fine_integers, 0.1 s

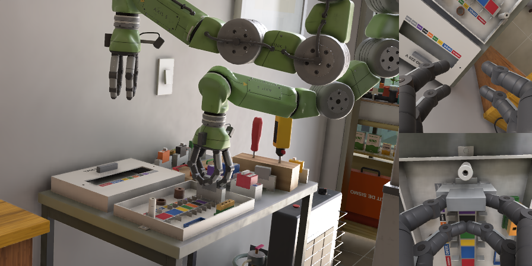R 379 133 904, 2 0 -100, -100 0 -2, 38, tips 18 -26 145, 18 28 145, -18 6 140, -18 -5 140. L 524 309 1127, 0 0 -100, -60 80 0, 39, tips 18 27 146, 18 -28 147, -18 -28 147, -18 28 147. Base. Camera -369 1241 1313, 57 -80 -21, -80 -59 8
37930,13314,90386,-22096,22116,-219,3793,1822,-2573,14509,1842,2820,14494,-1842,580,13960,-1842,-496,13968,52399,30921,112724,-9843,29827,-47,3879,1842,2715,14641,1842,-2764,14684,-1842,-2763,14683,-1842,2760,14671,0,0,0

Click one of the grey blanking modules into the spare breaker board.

37784,13073,89724,-22143,22136,-93,2337,1822,-1922,14309,1842,1721,14244,-1842,180,13810,-1842,-96,13818,52573,30987,112650,-9847,29839,-47,3832,1843,2632,14580,1842,-2734,14611,-1842,-2733,14611,-1842,2739,14610,-9,-5,0
